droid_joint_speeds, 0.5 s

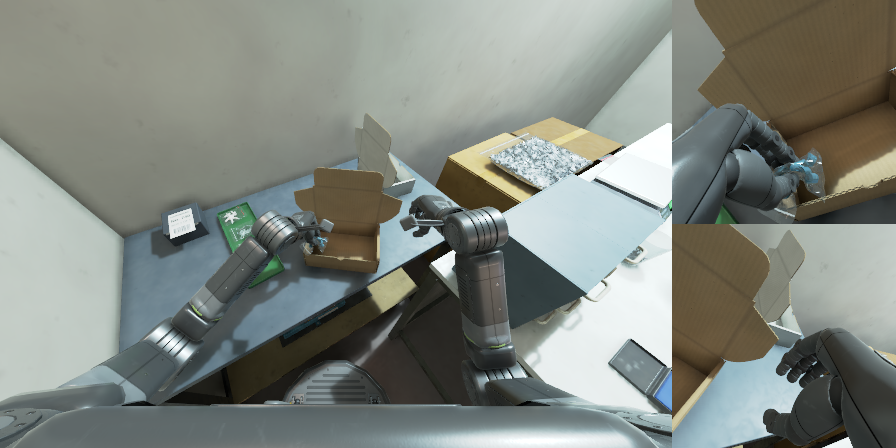R joints 13 13 -6 130 7 -90 18, 450 -210 209, 25 6 -97, 97 -6 25, 38, tips 15 20 124, 21 73 125, 4 74 125, -13 74 122, -27 76 109. L joints 25 20 -38 113 13 -79 48, 464 61 126, 6 -24 -97, -100 2 -7, 1, tips 14 -34 124, 23 -49 125, 4 -50 125, -12 -48 122, -27 -49 109. Torso joints 396. Base. Head 0 50. Camera 68 0 664, 64 0 -77, 0 -100 0

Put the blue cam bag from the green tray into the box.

[0.00, 0.00, 0.00, 0.00, 0.00, 0.00, 0.00, 0.60, 0.000, 0.000, 0.000, 0.000, 0.000, 0.000, 0.000, 0.000, 0.000, 0.000, 0.000, 0.000, 0.000, 0.000, 0.000, 0.20, -0.16, -0.14, -0.37, 0.44, 0.50, -0.49, 1.00, 0.000, 0.000, 0.000, 0.000, 0.000, 0.000, 0.000, 0.000, 0.000, 0.000, 0.000, 0.000, 0.000, 0.000, 0.000, 0.000, 0.000, 0.000, 0.000, 0.00, 0.00]
